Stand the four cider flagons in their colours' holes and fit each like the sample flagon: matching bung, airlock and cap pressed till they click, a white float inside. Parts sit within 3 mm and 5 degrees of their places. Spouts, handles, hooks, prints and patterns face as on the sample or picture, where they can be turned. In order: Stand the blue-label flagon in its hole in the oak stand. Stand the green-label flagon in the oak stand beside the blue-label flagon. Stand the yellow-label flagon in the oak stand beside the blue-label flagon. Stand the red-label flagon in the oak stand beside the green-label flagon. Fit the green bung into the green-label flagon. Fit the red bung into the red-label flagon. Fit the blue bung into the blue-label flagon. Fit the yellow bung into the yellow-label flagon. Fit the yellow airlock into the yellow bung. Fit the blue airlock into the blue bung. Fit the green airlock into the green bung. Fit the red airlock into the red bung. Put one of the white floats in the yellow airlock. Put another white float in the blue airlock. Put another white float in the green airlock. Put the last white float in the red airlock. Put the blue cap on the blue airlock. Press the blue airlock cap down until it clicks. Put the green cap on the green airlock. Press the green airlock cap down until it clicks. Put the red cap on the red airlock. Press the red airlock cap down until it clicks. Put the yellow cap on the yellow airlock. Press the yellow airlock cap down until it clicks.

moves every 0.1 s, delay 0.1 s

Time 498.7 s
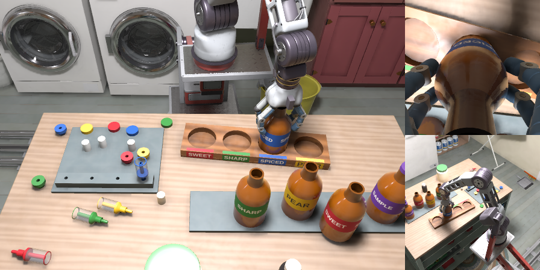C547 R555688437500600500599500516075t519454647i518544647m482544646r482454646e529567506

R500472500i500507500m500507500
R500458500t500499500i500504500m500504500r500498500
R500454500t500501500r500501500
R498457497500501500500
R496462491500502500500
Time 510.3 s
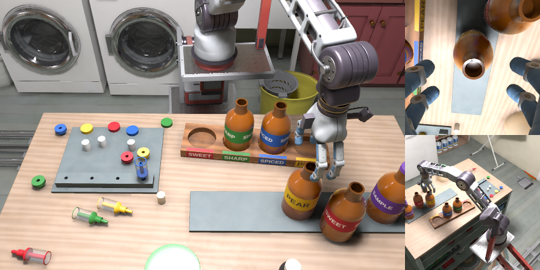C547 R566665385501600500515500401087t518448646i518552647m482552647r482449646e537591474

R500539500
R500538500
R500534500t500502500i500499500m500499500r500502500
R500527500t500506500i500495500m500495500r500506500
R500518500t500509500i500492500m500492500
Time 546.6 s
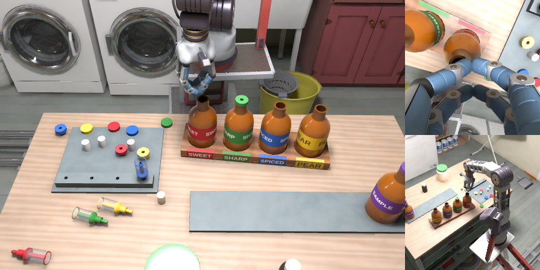C547 R502657443500600499405499467000t518493647i518506647m482507647r482494647e511558529

R505500502
R500500500r500505498
Rt500503499i500496498
R490503498500505500500t500501499i500498498m500497498r500503498
R472508494500515500500t500493500i500507500m500506500r500493500
R457513491500523500500t500483500i500518500m500518500r500482500
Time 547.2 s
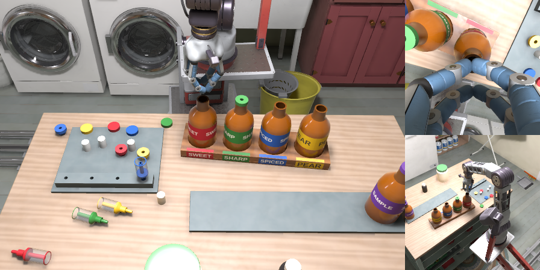C547 R500658443500600499404500472000t518493646i518506646m482507646r482494646e510558528

R452516491500525500500t500480500i500522501m500521500r500478500
R452518491500526500500m500517500r500483500
R454521491500526500500i500509500m500509500r500491500
R456524492500526501500m500503500
R458526492500525501500
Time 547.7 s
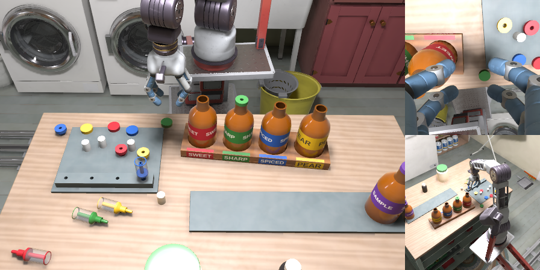C547 R476667438501600499402501519040t518472646i518528647m482527646r482473646e501562516

R460529492500525501500
R462532493500526500500t500501500i500499500m500499500r500501500
R463534493500526500500
R464536493500525501500
R464538493500525501500
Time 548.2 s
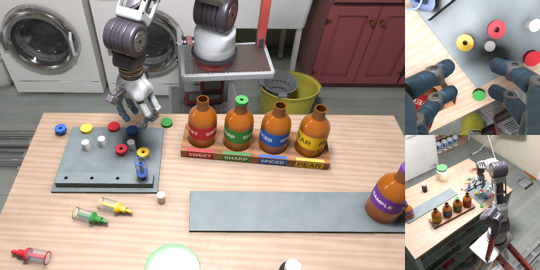C547 R455683433501600500421501561039t518473646i518527646m482527646r482473646e489570502

R465538494500526501500
R471531494499521500500
R485516497499511500500
hold
hold
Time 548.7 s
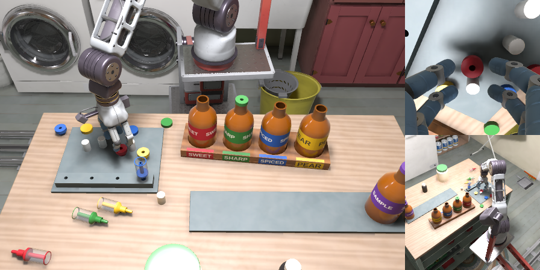C547 R442697430501600499445501584038t518473646i518527646m482527646r482473646e480577494

hold
R501508500500499501500
R501517499
R501520499
R501517500t500501500i500499500m500499500r500501500
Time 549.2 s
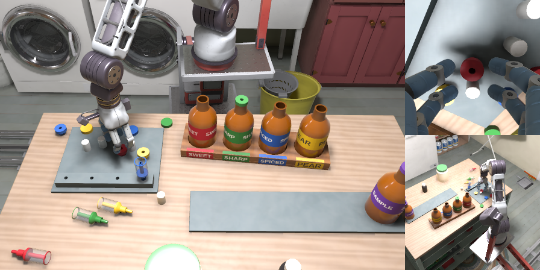C547 R442702430500600499445500583038t518473646i518527646m482527646r482473646e479579492

R501513500t500504500i500495500m500495500r500505500
R500511500t500508500i500492500m500492500r500508500
R499506500t500510500i500490500m500490500r500510500
Rt500504499i500493498m500493498r500507498
Rt500499500i500499500m500500501r500500501
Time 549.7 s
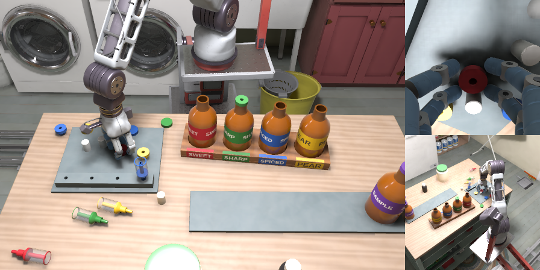C547 R442707430500600499445500583022t518482646i518519647m482519646r482481646e478581490

Rt500501500i500499500m500499500r500501500
Rt500503499i500496499m500496499r500504499
Rt500500501i500500501m500499500r500501500
Rt500501501i500498501m500497501r500503501
Rt500502501i500497501m500497501r500498501
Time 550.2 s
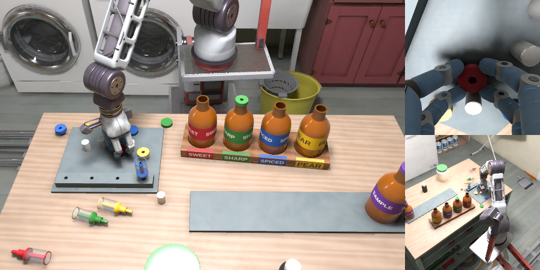C547 R442707430500600499445500583019t518482646i518517646m482516646r482483646e478581490

Rt500505500i500495500m500496500
Rt500505500i500494500m500494500
Rt500504499i500494498m500494498r500507498
Rt500511495i500484492m500484493r500518493
Rt500518490i500474485m500475486r500528487
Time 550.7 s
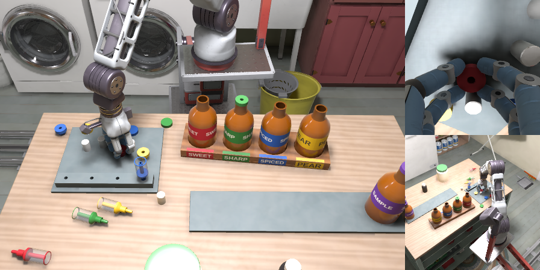C547 R442707430500600499445500583012t518485647i518513647m482512647r482485646e478581490

Rt500518491i500476487m500476487r500525488
Rt500513494i500482491m500482491r500519492
R501498500i500482492
R502486500
R504473501
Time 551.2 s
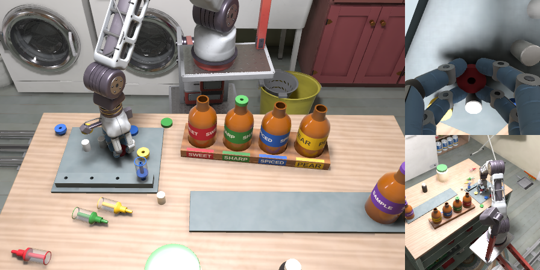C547 R443705430500600499445500583010t519487646i518512646m482511646r482486646e478580491

R509461502
R515456503
R522454504
R527456505501500500500t499513494i500480490m500481491r500520491
R533460506t499512495i500481492m500482492r500519492
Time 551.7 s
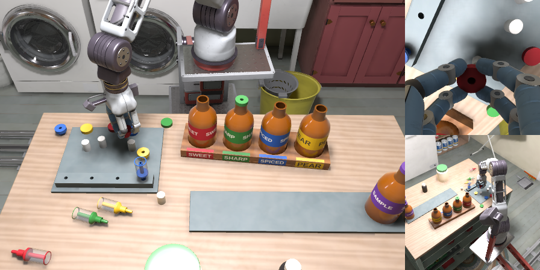C547 R452683432499600499445500583010t519487646i518512646m482511646r482486646e489570502

R539465507t499513494i500480491m500481491r500520491
R544469508t500512495i500481492m500482492r500519492
R546472509
R547473508t500514493i500479489m500479489r500522490
R547474508t499516492i500476487m500477488r500524488
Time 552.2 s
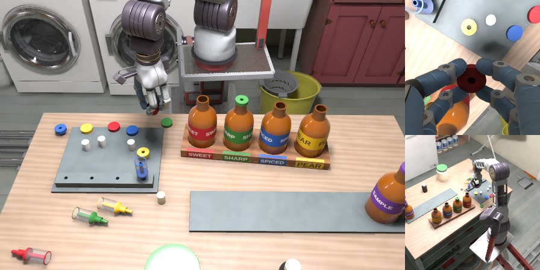C547 R474667437499600500445500583010t519487646i518512646m482511646r482486646e502562516

R548475509t499518491i501473485m501474486r501527486
R549477509i501474486
R550484509
R547492509i501474486m501475486
R531498506
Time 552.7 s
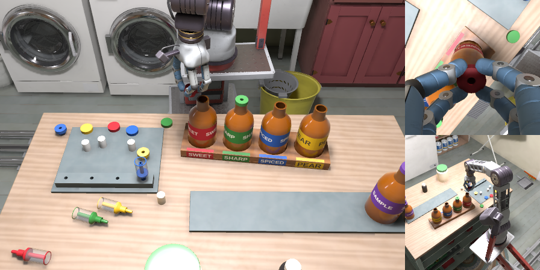C547 R500657442499600500445500583009t519487645i518512646m482511646r482486646e511558528

Rt499515493i501477489m501478489r501523489
Rt499513494i501480491m501481491r501520491
Rt499512495i501482492m501483492r501519492
R500501500i501482492m501483492r501519492
R500506501i501482492m501482492r501519492
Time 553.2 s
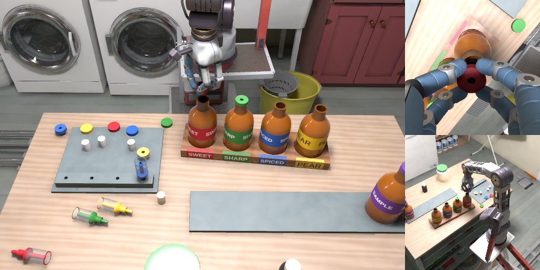C547 R503657443500600500445500583010t519486646i518512646m482511646r482486646e511558529

R499513502500500499500
R499514501
R500513501
R500512501499500500500
R500512500
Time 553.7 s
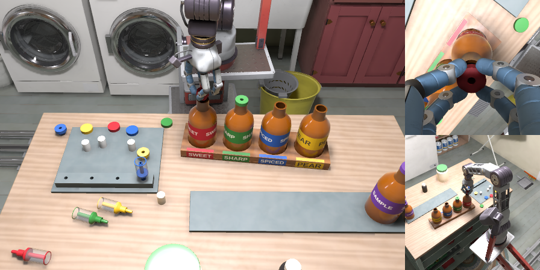C547 R502663443500600500445500583010t519486646i518512646m482511646r482486646e511558527

R500512500
R500515500t499514494i501479490m501479490r501522490
R500517500t499516492i501476488m501477488r501524488
R500517500t500518491i500474486m500474486r500527486
R500516500
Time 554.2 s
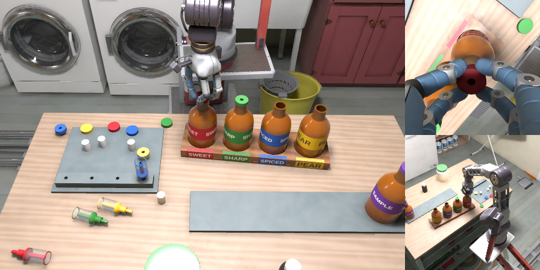C547 R502667443501600498445502583009t519487645i518511645m482510645r482486645e511559525

Rm500475488r500527487
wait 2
R500512500t500509496i500486494m500487495r500515494
R500510500t499500500i500499500m500499500r500501500
R500509500t500499500i500501500m500500501r500500501
R500507500m500501501r500500501
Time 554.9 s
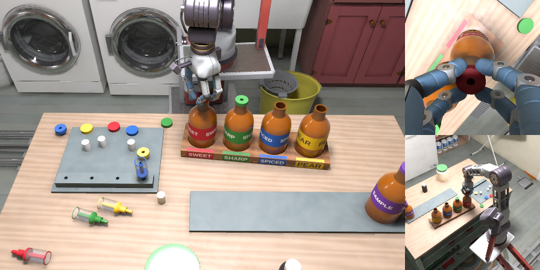C547 R502667443501600499445501583010t520486645i518512645m482510643r482485645e511559525

R500504500t500500499r500500499
R500502500t500499500i500501500m500502502r500500499
R500501500t500496500i500505500m500507502r500497499
R500499500t499490501i500513501m500515503r500491500
Rt499488501i500514501m500518504r500490501
Rt499493501i500509501m500512502r500493501
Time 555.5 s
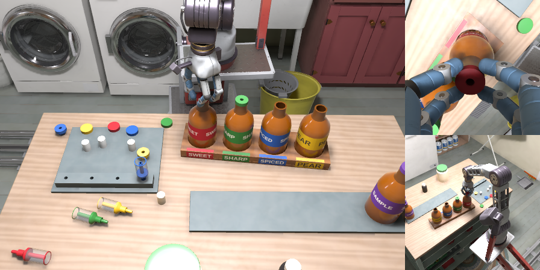C547 R502667443501600499445501583026t519478646i518520646m482518645r482478645e511559525

Rt499499501i500503501m500504501r500498501
hold
R500498499t500501500
R499487500r500501500
R495478500
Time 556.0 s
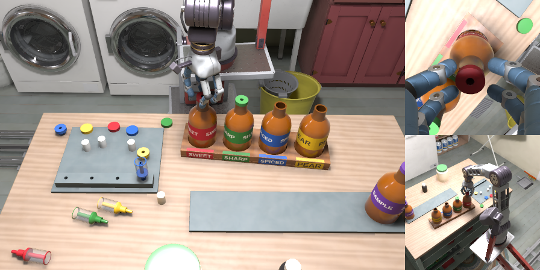C547 R502667443500600499445501583035t518475647i518526647m482526646r482474647e511559526

R481481502500503500500
R466493503501506500500t500501500i500499500m500499500r500501500
R453503505500508500500t500503499i500495499m500496499r500505499
R447509506500509500500t500501500i500499500m500499500r500501500
R444513506500509500500
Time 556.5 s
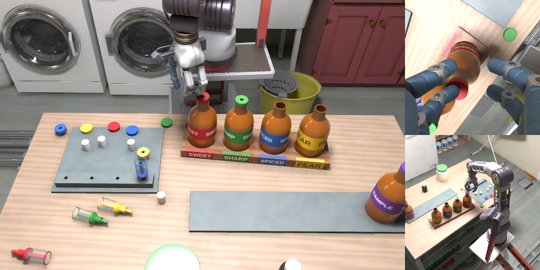C547 R487662445501600499452501588032t518476646i518524647m482524646r482476646e507559526

R444515506500509501500
R445517506500509501500
R446518505500509501500
R447521505501509501500
R447523506500509501500
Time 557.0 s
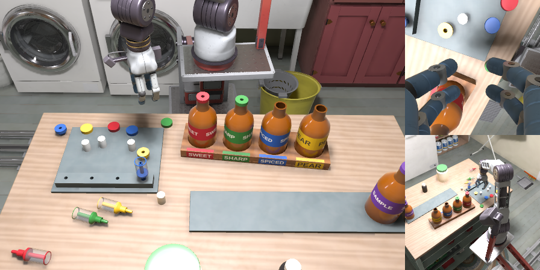C547 R458670447501600499468501595033t518475647i518524647m482524646r482476646e495562518

R447524506500509501500
R448523506500509500500
R448524505500509500500
R448524505500509501500
R447524505500509501500
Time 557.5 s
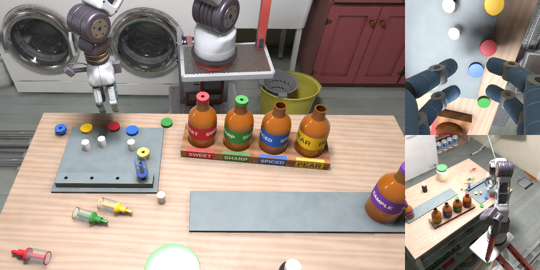C547 R430682449501600499484501599033t518475647i518524647m482524646r482476646e478570509

R447523505500510501500
R448524506500510501500
R448524506500509501500
R448524505500509501500
R451522505500508501500
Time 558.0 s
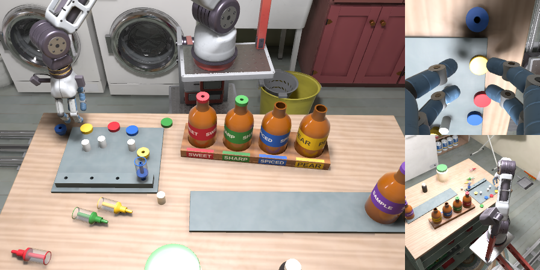C547 R402695452500600499501501600033t518475647i518524647m482524646r482476646e459583503

R469514503500505500500
hold
hold
R501500500500500501500
R500500500
